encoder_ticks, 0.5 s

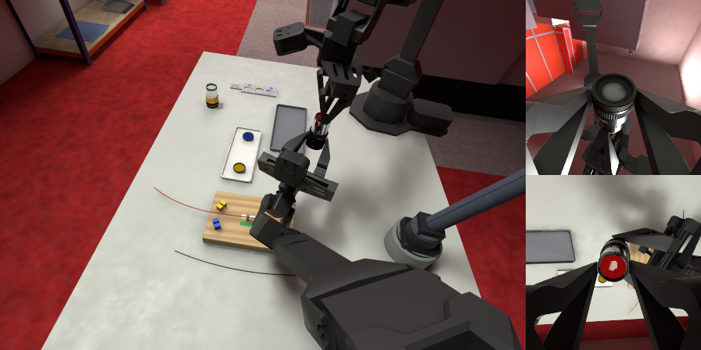R joints 64 11 75 0 90 53, 251 -83 227, 4 6 -100, -19 98 5, 31. L joints 57 36 103 136 77 -151, 251 -75 170, -20 -94 29, 98 -21 0, 37. Camera 270 367 552, 11 -64 -76, -96 -27 9
2775,2178,2899,2044,3069,2647,31,2695,2459,3216,3596,2924,326,37

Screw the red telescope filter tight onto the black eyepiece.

2773,2178,2899,2042,3069,2796,28,2697,2459,3216,3596,2924,324,27
